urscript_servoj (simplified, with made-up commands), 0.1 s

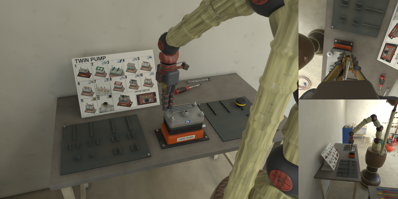R joints -24 5 31 94 0 50 -85, 513 221 973, 0 0 -100, 94 34 0, 12. Torso joints 175. Base. Camera -275 417 1582, 80 -12 -59, -15 -99 0
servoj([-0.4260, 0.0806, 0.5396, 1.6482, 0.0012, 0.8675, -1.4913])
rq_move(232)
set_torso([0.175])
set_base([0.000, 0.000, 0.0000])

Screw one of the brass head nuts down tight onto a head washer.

servoj([-0.4226, 0.0850, 0.5381, 1.6432, 0.0040, 0.8675, -0.9896])
rq_move(243)
set_base([0.000, 0.000, 0.0001])
